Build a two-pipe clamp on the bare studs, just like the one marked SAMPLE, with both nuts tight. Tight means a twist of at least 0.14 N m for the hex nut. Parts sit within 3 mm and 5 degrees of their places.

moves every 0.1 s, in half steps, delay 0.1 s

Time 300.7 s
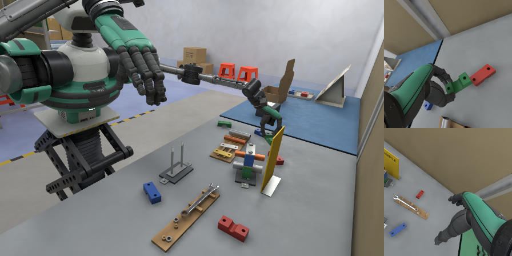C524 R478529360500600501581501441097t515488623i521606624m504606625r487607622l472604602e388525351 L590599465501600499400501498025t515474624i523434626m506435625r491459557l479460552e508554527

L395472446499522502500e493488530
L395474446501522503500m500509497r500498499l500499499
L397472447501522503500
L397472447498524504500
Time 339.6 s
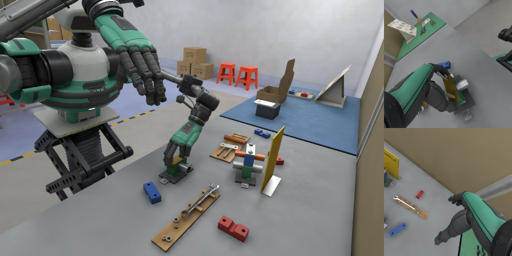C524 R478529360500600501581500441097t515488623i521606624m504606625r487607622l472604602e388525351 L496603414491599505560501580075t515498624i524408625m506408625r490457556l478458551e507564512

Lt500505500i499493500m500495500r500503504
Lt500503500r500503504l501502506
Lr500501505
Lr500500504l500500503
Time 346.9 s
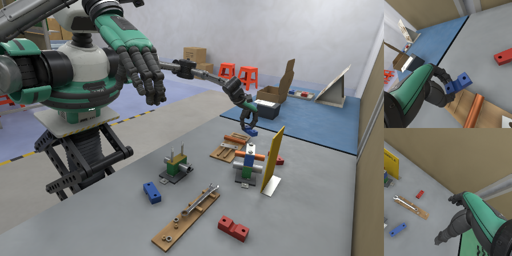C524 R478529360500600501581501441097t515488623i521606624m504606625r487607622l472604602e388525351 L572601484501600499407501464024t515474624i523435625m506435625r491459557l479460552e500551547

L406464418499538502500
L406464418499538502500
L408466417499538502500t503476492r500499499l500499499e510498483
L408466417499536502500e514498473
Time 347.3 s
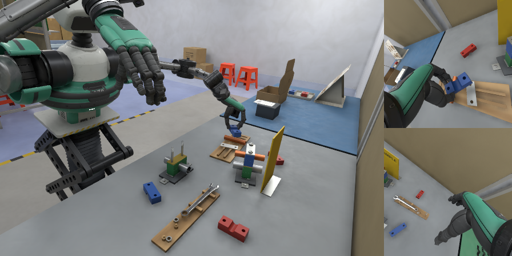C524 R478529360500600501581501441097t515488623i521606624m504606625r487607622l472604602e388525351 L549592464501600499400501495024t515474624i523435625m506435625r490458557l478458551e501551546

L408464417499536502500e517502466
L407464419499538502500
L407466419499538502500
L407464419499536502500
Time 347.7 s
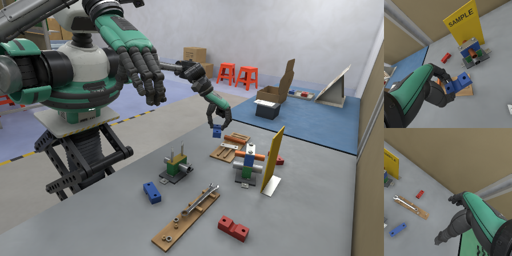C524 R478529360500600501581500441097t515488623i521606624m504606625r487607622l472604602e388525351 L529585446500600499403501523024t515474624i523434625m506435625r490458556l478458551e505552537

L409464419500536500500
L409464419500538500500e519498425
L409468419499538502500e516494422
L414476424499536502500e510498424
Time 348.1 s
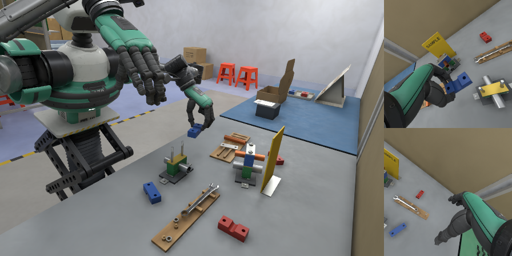C524 R478529360500600501581500441097t515488623i521606624m504606625r487607622l472604602e388525351 L509577428500600499413501549024t515474624i523434625m506435625r490458556l478458551e509552521

L439508446500526500500e502508446
L467534472500512500500
L487530490499504502500
hold
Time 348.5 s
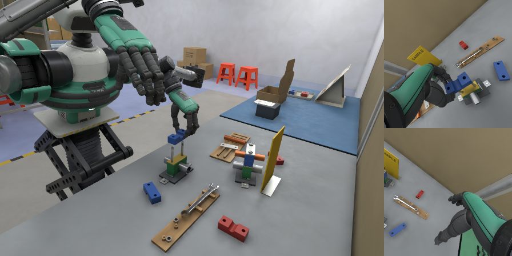C524 R478529360500600501581501441097t515488623i521606624m504606625r487607622l472604602e388525351 L500581420500600500420500559024t515474624i523434625m506435625r490458556l478458551e509554513

hold
hold
L500506500498502499500
L503514499499506497500
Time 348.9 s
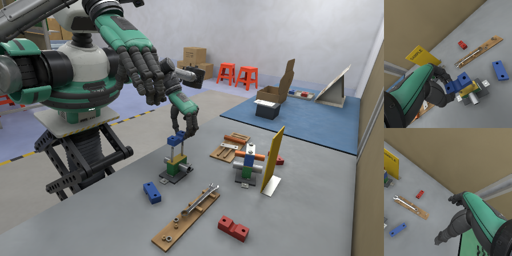C524 R478529360500600501581500441097t515488623i521606624m504606625r487607622l472604602e388525351 L500581420500600499420500560024t515474624i523434625m506435625r490458556l478458551e509554513

L502514501
L500512500500502500500
L498510499
L500510500
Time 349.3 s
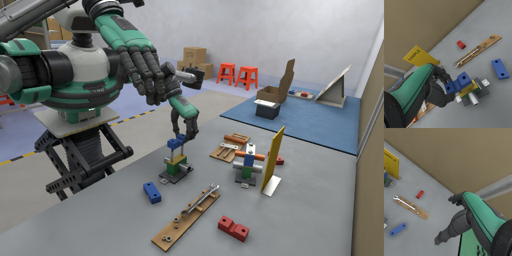C524 R478529360500600501581500441097t515488623i521606624m504606625r487607622l472604602e388525351 L500585420501600499421501562024t515474624i523434625m506435625r490458556l478458551e509556515

Lt501477492r500499500
hold
hold
L500506500
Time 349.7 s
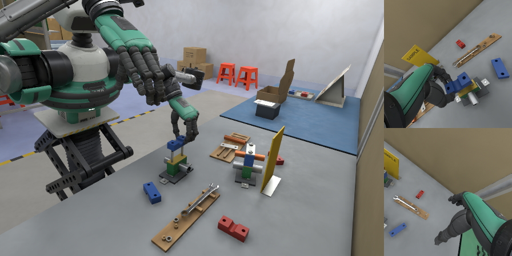C524 R478529360500600501581500441097t515488623i521606624m504606625r487607622l472604602e388525351 L500586420501600499421501562024t515474624i523435625m506435625r490457556l478458551e509556515

L499514502
L499518502
L500516500
L500510500
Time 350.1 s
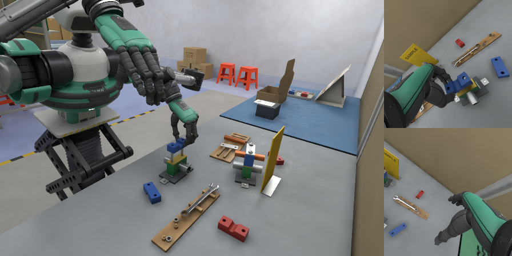C524 R478529360500600501581500441097t515488623i521606624m504606625r487607622l472604602e388525351 L500589420501600499421501562024t515474624i523435625m506435625r490457556l478458551e509557515

hold
hold
hold
L498510499510500493500
L496522498517500488500
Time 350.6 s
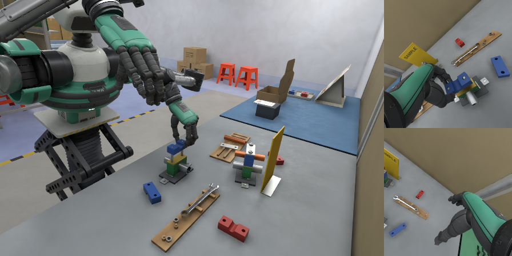C524 R478529360500600501581500441097t515488623i521606624m504606625r487607622l472604602e388525351 L500590420501600500421501562024t515474624i523435625m506435625r490457556l478458551e509558514

L498530499
L499532502500500500500
L503528503492500507500
L503520503488500508500
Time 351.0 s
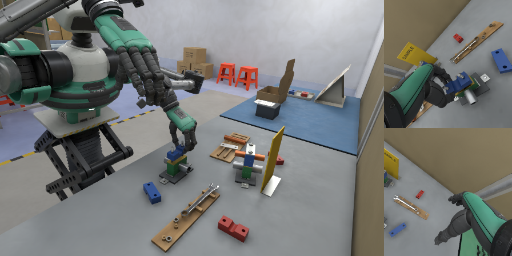C524 R478529359500600501581501441097t515488623i521606624m504606625r487607622l472604602e388525351 L500596420504600505421500562024t515474624i523435625m506435625r490457556l478458551e508561514

L501512503491500505500
hold
hold
hold
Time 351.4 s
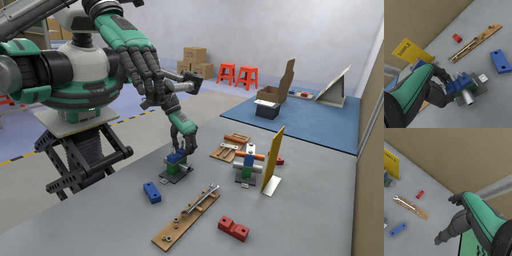C524 R478529360500600501581500441097t515488623i521606624m504606625r487607622l472604602e388525351 L500598420501600500421501562025t515474624i523435625m506435625r490457556l478458551e507561516

Lt502482496i499509498m500509497
Lt501494499i500503499m500503499
Lt500501500i500499500m500499500
Li500499500
Lt500501500i500498500m500498500
Lt500502500i500498500m500498500
Lt500505500i500494500m500493500r500501501l500501501
Lt500508500i500491500m500490500r500503503
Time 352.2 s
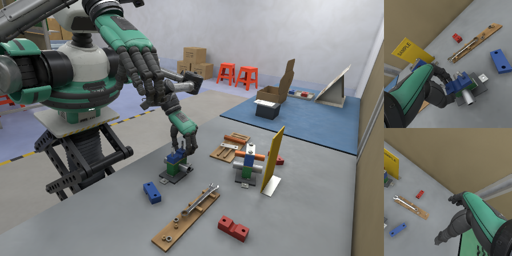C524 R478529360500600501581500441097t515488623i521606624m504606625r487607622l472604602e388525351 L500599420501600500421501562031t515477624i524431625m506432625r490457556l478458551e507562516

Lt500505500m500492500r500502506l501502505
Ll500501503
Lr500500503l501501506
Lr500500502
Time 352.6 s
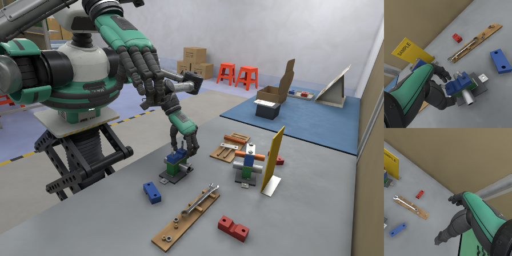C524 R478529360500600501581500441097t515488623i521606624m504606625r487607622l472604602e388525351 L500599420501600500421501562046t515483624i524423625m506423625r490460562l478460555e507562516

Lr500500502
Lr500500502
L499492502r500500502l500500501
L499468502r500500502e506482496
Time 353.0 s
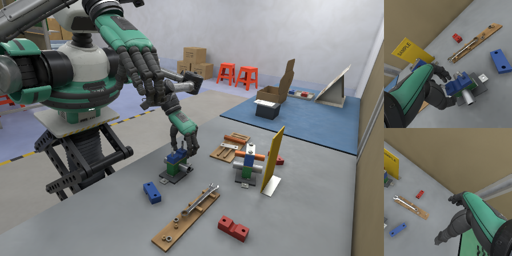C524 R478529360500600501581500441097t515488623i521606624m504606625r487607622l472604602e388525351 L500598420501600500421501562046t515483624i524423625m506422625r490460565l479460559e507561516

L500444500e508472493
L498436499e507474490
L498444499e507478490
L500468500
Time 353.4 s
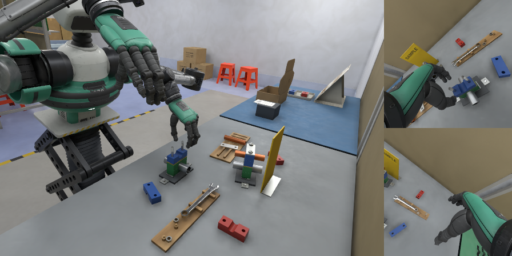C524 R478529360500600501581500441097t515488623i521606624m504606625r487607622l472604602e388525351 L500586420501600500421501562046t515483624i524423625m506422625r490460566l479460559e509556515

hold
L500498500
hold
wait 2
L521506522500482500500t500495500i500505500m500505500
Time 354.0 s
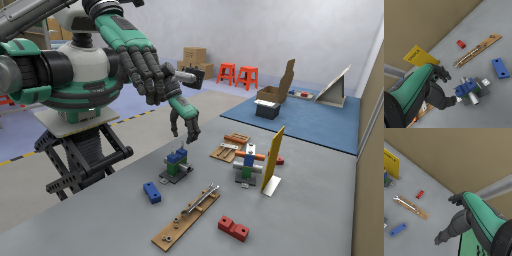C524 R478529360500600501581500441097t515488623i521606624m504606625r487607622l472604602e388525351 L500585420501600500421501562046t515483624i524423625m506422625r490460566l479460559e509555514

L542512548500462500500
L560518571500444500500i500504500m500505500
L573522586500432500500t500495499i500503499m500503499
L580524591498426499500t500499500i500501500m500501500e491498549
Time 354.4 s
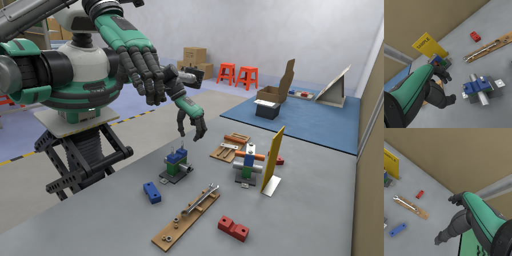C524 R478529360500600501581500441097t515488623i521606624m504606625r487607622l472604602e388525351 L510588431501600500406501534036t515479624i524428625m506428625r490460566l479460559e508557523

L581524592500424500500t500496500i500503500m500503500e491496544
L581524592500424500500t501489498i499506499m500506498r500500497l500500498e490500537
L581524592500424500500t500501500i500499500m500499500r500500501l500501500e490502533
L581524594501424498500r500500501e492502527
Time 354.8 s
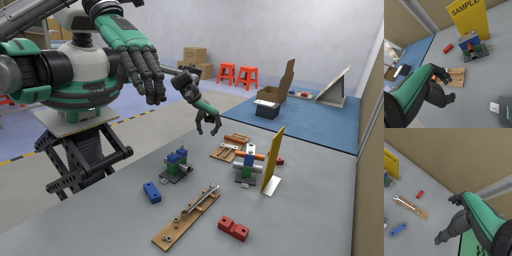C524 R478529360500600501581500441097t515488623i521606624m504606625r487607622l472604602e388525351 L528593451500600499403500478023t516471623i523433625m506433624r490460564l479460558e506556532

L581522592501424498500l500500501e493500521
L580524591500426500500t500503501e495494515
L577524587500428500500e500484511
L559526568502444501500e503490503
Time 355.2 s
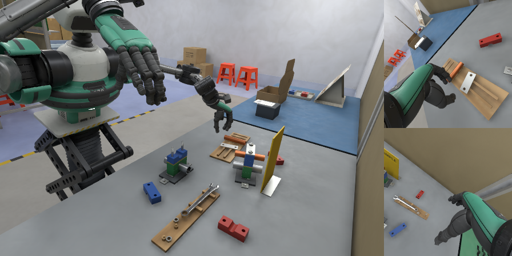C524 R478529360500600501581500441097t515488623i521606624m504606625r487607622l472604602e388525351 L545599471500600499430499429034t515478624i524429625m506428625r490460566l478461559e505555536

L539526544501464498500
L517516521501484498500
L504504506
L500498500500500500500
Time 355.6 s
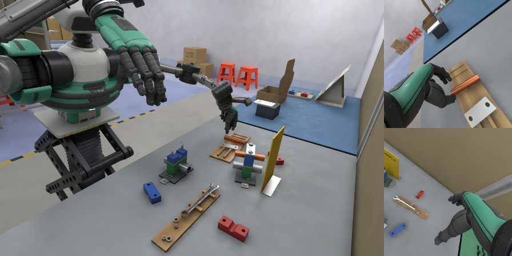C524 R478529360500600501581501441097t515488623i521606624m504606625r487607622l472604602e388525351 L553603480501600499449499414035t515478624i524428625m506428625r490460566l478461559e505555536

L498500499
L498502499
L498516499
L499530497
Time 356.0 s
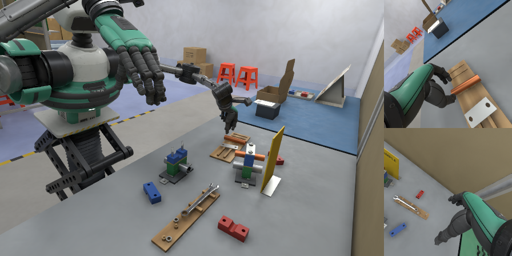C524 R478529360500600501581500441097t515488623i521606624m504606625r487607622l472604602e388525351 L553603480501600499449499414035t515478624i524428625m506428625r490460566l478461559e505555536

L499534497
L500530500
L500526500
L498524499
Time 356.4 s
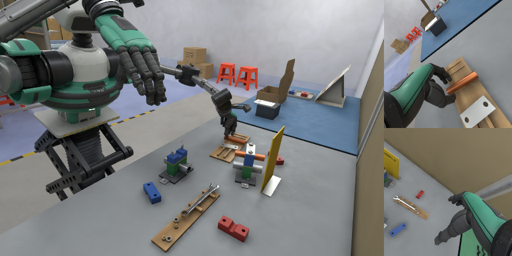C524 R478529360500600501581500441097t515488623i521606624m504606625r487607622l472604602e388525351 L553611479501600499449499414035t515478624i524428625m506428625r490460566l478461559e504558536

L498514499
hold
hold
Lt500496500i500502500m500503500
Lt500494500i500504500m500505500
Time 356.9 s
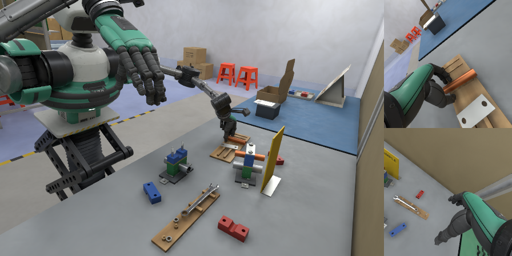C524 R478529360500600501581500441097t515488623i521606624m504606625r487607622l472604602e388525351 L552613479501600499449499414034t515478625i524429625m506428625r490460566l478461559e504558535

Li500504500m500505500
Lt500495500i500504500m500505500
Lt500496500i500504500m500505500
Lt500496500i500504500m500505500
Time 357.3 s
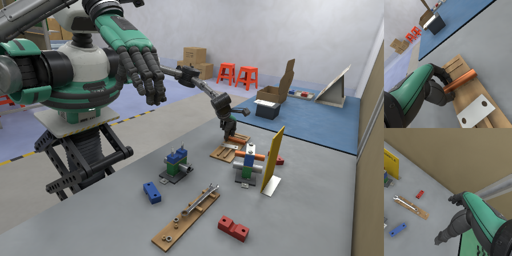C524 R478529360500600501581500441097t515488623i521606624m504606625r487607622l472604602e388525351 L552613479501600499449499414023t515472625i524433625m506434625r490460566l478461559e504558536

Lt499500500i500505500m500501500
Li500505500
Lt501489497i499503499m500505498r500500499l500500499
Lt502478493i499507497m499510496r500500497l501500497
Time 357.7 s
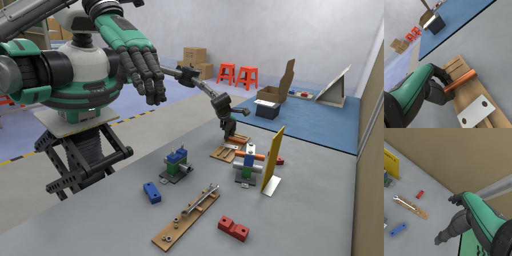C524 R478529360500600501581500441097t515488623i521606624m504606625r487607622l472604602e388525351 L552613479501600499449499414020t515471625i524437626m506436625r490460566l478461559e504558536

L500494500t503471489i498511495m499513494
L497464497t503473490i498512496r500500497l501499497
L493434490500504500500t503474490m500514494r500500497
L481428474500532500500r500500497l500500498
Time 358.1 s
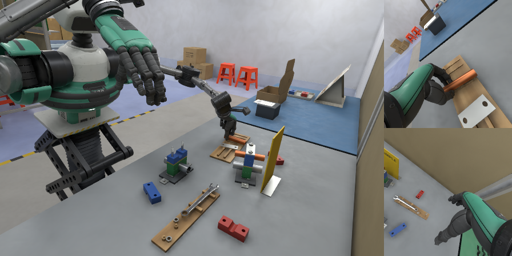C524 R478529360500600501581501441097t515488623i521606624m504606625r487607622l472604602e388526351 L552610479500600499449499414016t515468624i523437625m506437625r490460563l479460556e504558536

L467438457500564500500i498514495m499512495r500500497l500500498
L458452443500584500500e495472526
L453462435500592500500t502476490r500499497l500499498
L450468431500596500500
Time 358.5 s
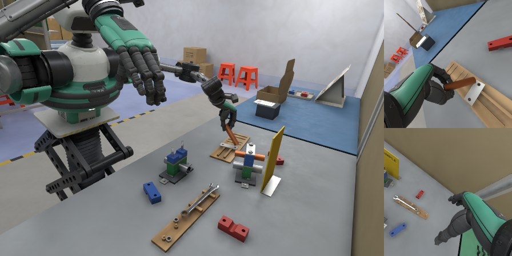C524 R478529360500600501581501441097t515488623i521606624m504606625r487607622l472604602e388525351 L546597470501600499418500442013t516466624i523436625m506440624r491460559l479460554e504553539

L449470429499596502500t502488495i499508498m500504499l500499498
L449472429497596501500r499499499
L448472430497596501500t499510505i501498502m501497504r499501509l500502508
L448470430499596502500t498508505i501500502m501498504r500501509e498484510
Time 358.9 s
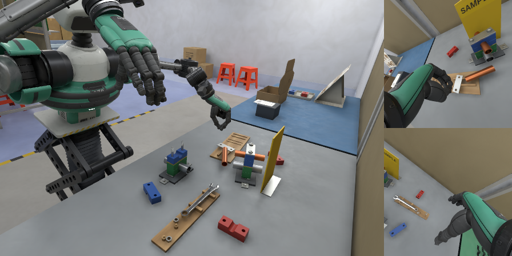C524 R478529360500600501581501441097t515488623i521606624m504606625r487607622l472604602e388525351 L534589453500600499402501520000t517452620i522444624m505448622r490459557l479459552e502549544

L451470429499594502500t499506504i501501501m501500503
L468478450497566501500t499500502i501504501m500504501
L487492481t500497500i500505500
Lm500501500
